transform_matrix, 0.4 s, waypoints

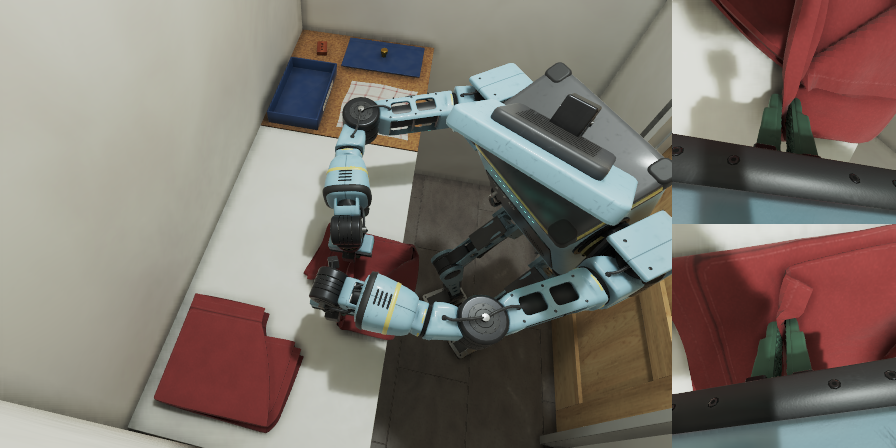R 502 -124 22, -22 -14 -97, -80 59 9, 7. L 610 17 37, -16 -5 -99, -80 60 10, 7. Base. Camera 772 349 1059, -21 -48 -85, -92 40 0
right matrix: -0.562 -0.798 -0.216 0.502 -0.792 0.595 -0.136 -0.124 0.237 0.095 -0.967 0.022; gripper: 0.007
left matrix: -0.582 -0.797 -0.164 0.610 -0.801 0.596 -0.054 0.017 0.140 0.100 -0.985 0.037; gripper: 0.007
base: 0.000 0.000 0.000

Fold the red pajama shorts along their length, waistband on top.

right matrix: -0.563 -0.798 -0.214 0.519 -0.792 0.595 -0.139 -0.137 0.238 0.092 -0.967 0.021; gripper: 0.001
left matrix: -0.585 -0.799 -0.139 0.624 -0.799 0.597 -0.073 0.006 0.141 0.068 -0.988 0.038; gripper: 0.006
